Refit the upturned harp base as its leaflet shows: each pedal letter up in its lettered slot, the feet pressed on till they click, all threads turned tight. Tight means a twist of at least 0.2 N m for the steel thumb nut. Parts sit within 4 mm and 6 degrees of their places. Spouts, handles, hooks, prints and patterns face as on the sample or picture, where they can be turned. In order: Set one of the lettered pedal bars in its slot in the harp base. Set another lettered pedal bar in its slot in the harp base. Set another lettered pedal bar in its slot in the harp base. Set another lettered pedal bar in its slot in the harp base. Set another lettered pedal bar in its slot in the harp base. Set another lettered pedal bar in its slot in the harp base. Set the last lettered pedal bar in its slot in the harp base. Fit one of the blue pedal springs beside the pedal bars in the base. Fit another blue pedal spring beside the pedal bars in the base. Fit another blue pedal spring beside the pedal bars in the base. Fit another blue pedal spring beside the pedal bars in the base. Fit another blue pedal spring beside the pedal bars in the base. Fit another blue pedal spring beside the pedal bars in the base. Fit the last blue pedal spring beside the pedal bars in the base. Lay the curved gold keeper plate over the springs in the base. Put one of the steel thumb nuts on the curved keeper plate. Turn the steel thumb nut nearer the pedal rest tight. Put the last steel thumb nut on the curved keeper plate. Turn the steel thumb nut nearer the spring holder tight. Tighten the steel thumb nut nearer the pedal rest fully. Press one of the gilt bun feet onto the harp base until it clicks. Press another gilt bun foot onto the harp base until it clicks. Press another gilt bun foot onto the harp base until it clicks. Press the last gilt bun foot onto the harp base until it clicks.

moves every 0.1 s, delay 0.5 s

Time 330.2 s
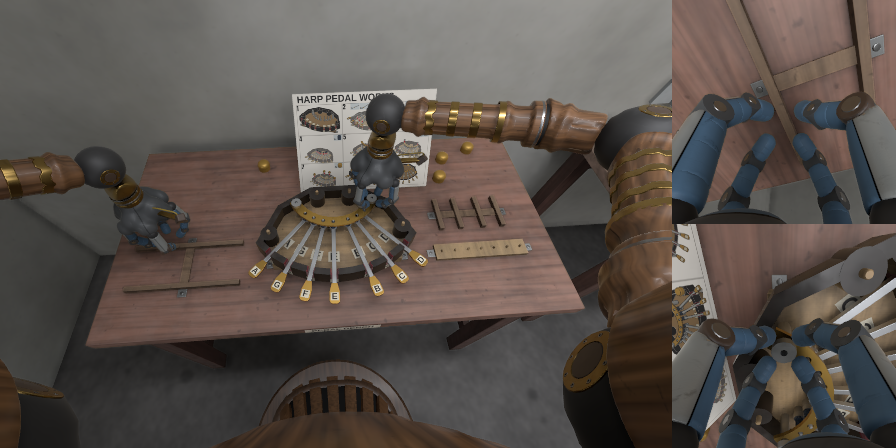C558 R527676383500600500441500419033t500474679i526500679m500526679r474500679e622586342 L387685355501600500548500412038t500529679i529500679m499471678r472500679e336561280 E496558

R501499499500459500500
R501499499500468501500
R502499499500480501500
hold
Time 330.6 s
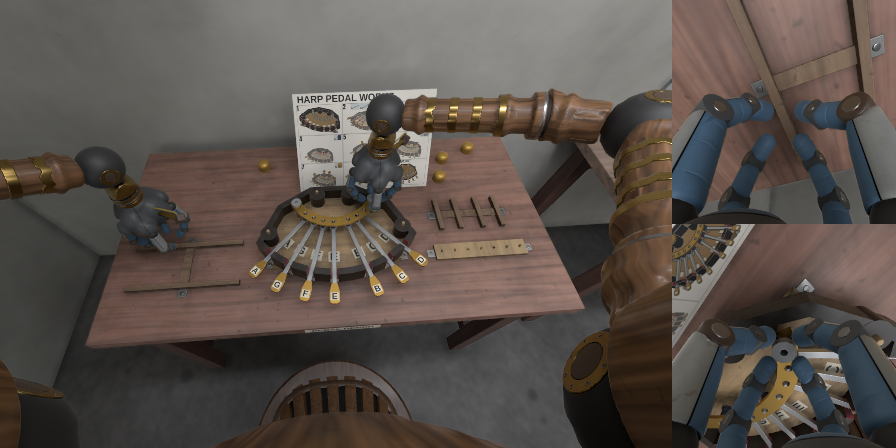C558 R527676383500600500511500401033t500474679i526500679m500526679r474500679e621581343 L387685355501600500548500412038t500529679i529500679m499471678r472500679e336560280 E496558

hold
Rt500501500i499500500m500499500r501500500
Rt500505500i495500500m500495500r505500500
Rt500505500
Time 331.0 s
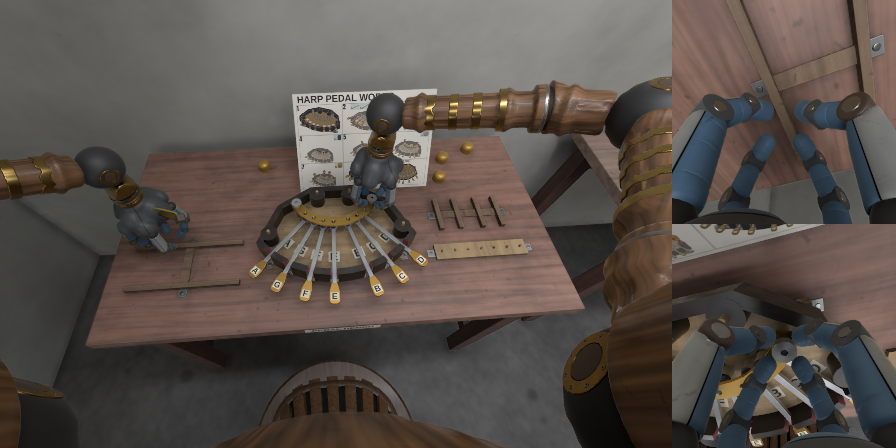C558 R527676383500600500562500422033t500474679i526500679m500526679r474500679e621576345 L387685355501600500548500412038t500529679i529500679m499471678r472500679e336561280 E496558

Rt500505500i495500500m500495500r505500500
Rt500501499i499500499m500499499r501500499
Rt500505498i494500497m500494497r506500497
Rt500508495i489500494m500489494r511500494
Rt500511494i485500492m500486492r515500492
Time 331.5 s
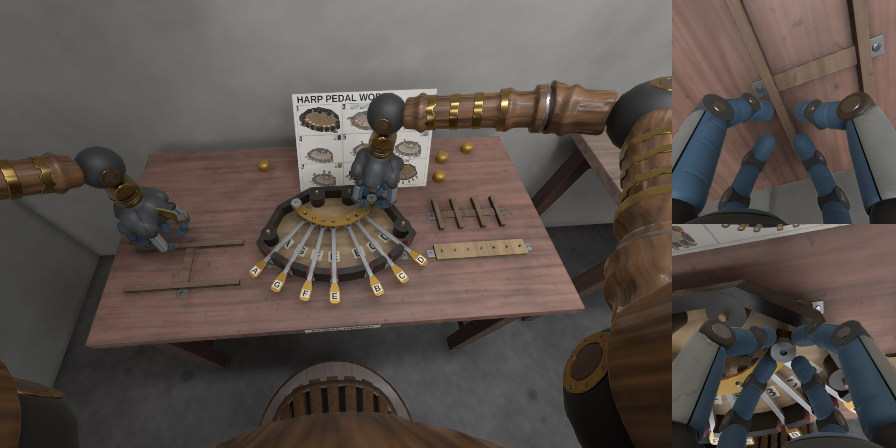C558 R528676383499600500565500424030t500475679i525500679m500525679r475500679e621576344 L387685355501600500548500412038t500529679i529500679m499471678r472500679e336561280 E496558

Rm500486493r514500493
R501499499500508500500i487500493e497499502
R501499499500519500500
R501499499500532500500
R501499499500542500500
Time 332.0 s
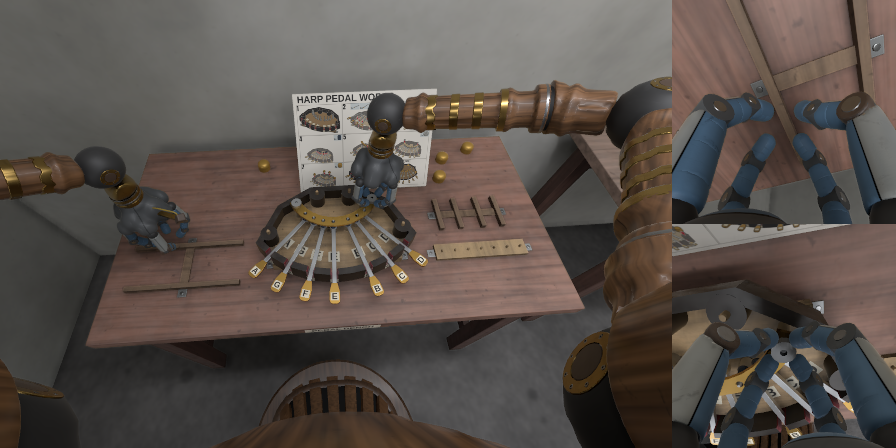C558 R528676383499600500565500424024t500478679i522500679m500522679r478500679e621576344 L387685355501600500548500412038t500529679i529500679m499471678r472500679e336561280 E496558

R501499499500547500500e499509499
R501499499500549499500
R501499499500549499500
R501499499500549500500
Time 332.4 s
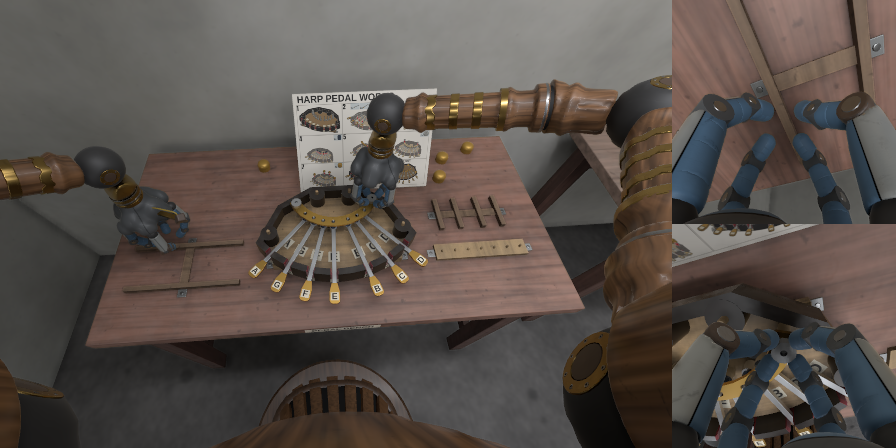C558 R528676383499600500554500416023t500479678i521500678m500521678r478500678e621576344 L387685355501600500548500412038t500529679i529500679m499471678r472500679e336560280 E496558

R501499499500549500500e500514497
R501498499500549500500
R501499499500549500500
R501499499500548500500i487498494m501487493e498514497
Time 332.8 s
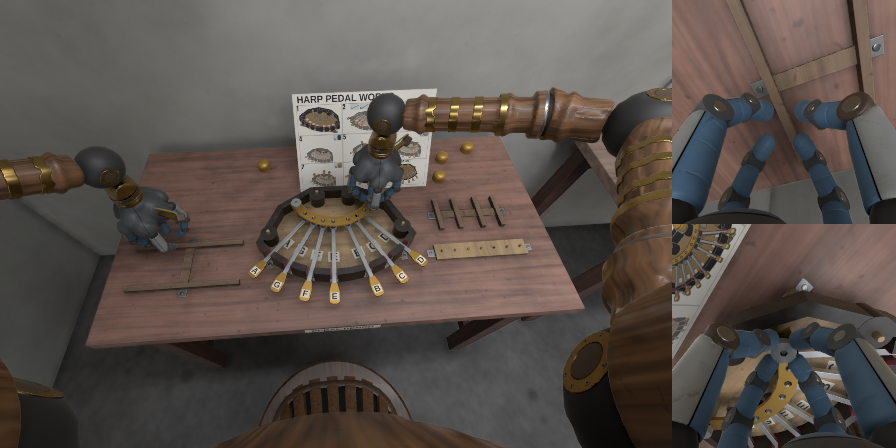C558 R527676383500600500488500401023t500479678i521500678m500521678r478500678e621581343 L387685355501600500548500412038t500529679i529500679m499471678r472500679e336560280 E496558

R501498499500548500500
R501499499500549500500
R501499499500549500500e497516496
R501498499500549500500
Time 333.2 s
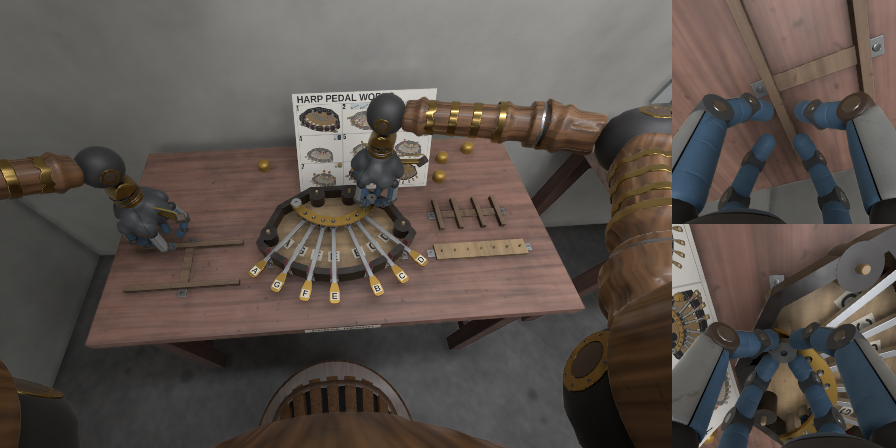C558 R527676383500600500424500435023t500479678i521500678m500521678r478500678e622587341 L387685355501600500548500412038t500529679i529500679m499471678r472500679e336560280 E496558

R501499499500549500500
R501498499500549500500e495518496
R501498499500548500500
R501499499500548500500e495518495
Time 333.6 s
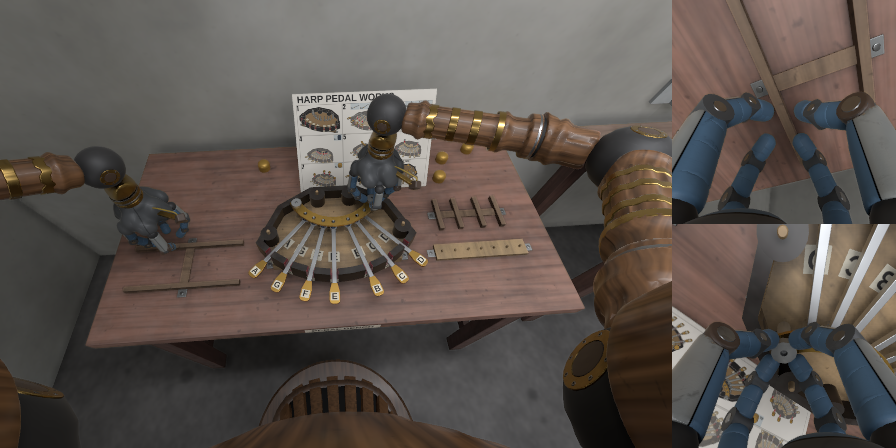C558 R527676383499600500400499504023t500479678i521500678m500521678r479500678e622595339 L387685355501600500548500412038t500529679i529500679m499471678r472500679e336561280 E496558

R501499499500549500500
R501498499500549500500
R501498499500550500500e492521493
R501499499500550500500
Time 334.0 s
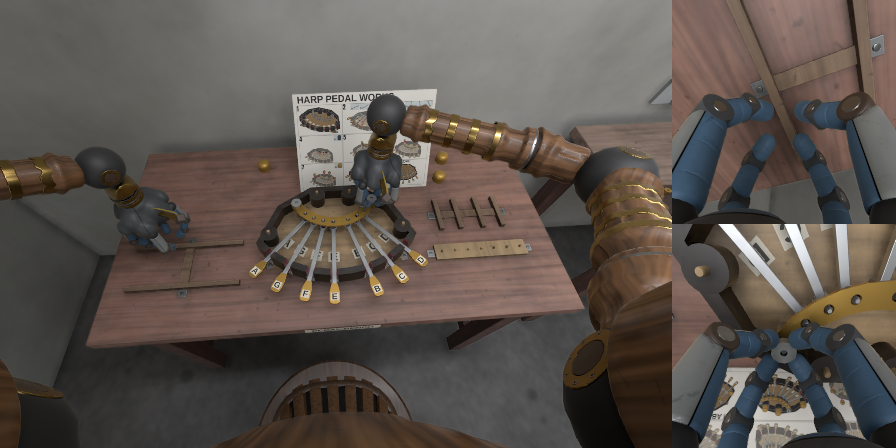C558 R527676383500600500429500571023t500479678i521500679m500521678r479500678e621602336 L387685355501600500548500412038t500529679i529500679m499471678r472500679e336561280 E496558

R501498499500551500500e491521493
R501498498500551500500
R501498498500551500500e488522492
R501498499500551500500
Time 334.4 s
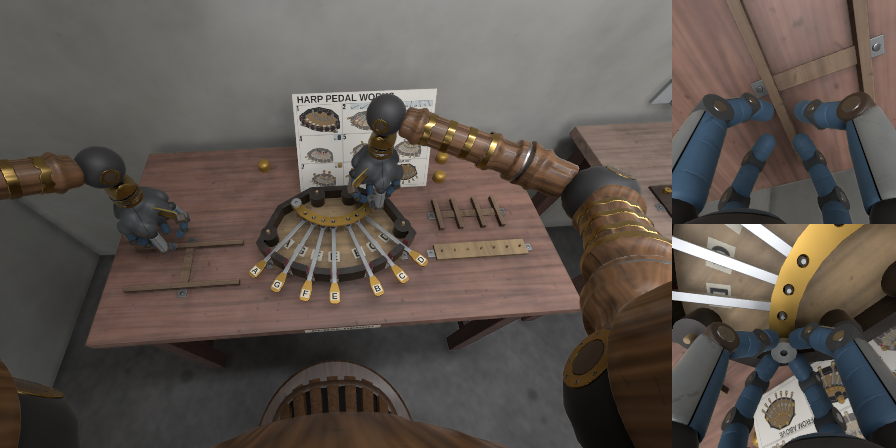C558 R527676383500600500496500600023t500479678i521500679m500521678r479500678e619612333 L387685355501600500548500412038t500529679i529500679m499471678r472500679e336560280 E496558

R501498499500551500500e485522491
R501498499500552500500
R501498499500546499500e484519492
R501498498500536499500
